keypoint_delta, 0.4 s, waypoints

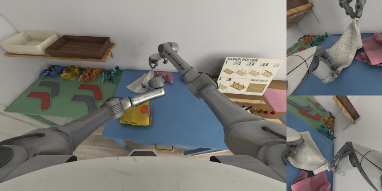R 86 539 698, 1 98 17, -92 -6 39, 0, tips 17 43 134, 19 60 135, 7 49 68, -11 46 60. L 37 662 563, 8 98 16, 78 4 -62, 0, tips 17 -40 131, 18 -59 132, 7 -47 74, -11 -44 66. Base. Head 0 54. Camera 1457, 0 81 58, 100 0 0

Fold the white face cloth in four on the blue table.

R500500500t501515494i502486494m500500500r500500500 L497503503504500497496499502t499501501i499499501m500500495r500499496 B500500500
